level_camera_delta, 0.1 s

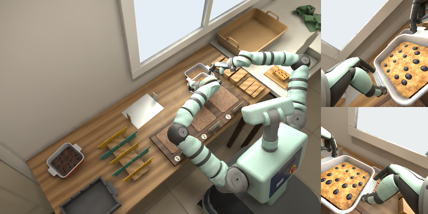R 295 1088 891, -34 89 -31, -69 -1 73, 30, tips 14 8 105, 11 63 105, 5 38 53. L 176 1086 778, 4 100 3, 68 0 -73, 29, tips 13 -9 105, 13 -65 105, 5 -37 53. Base. Camera 1217, 0 85 53, 100 0 0

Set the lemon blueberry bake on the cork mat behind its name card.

R543501494499503499485t504535491i505470490m500500500 L539499494500502500485t505466491i505534488m500500500 B500500500
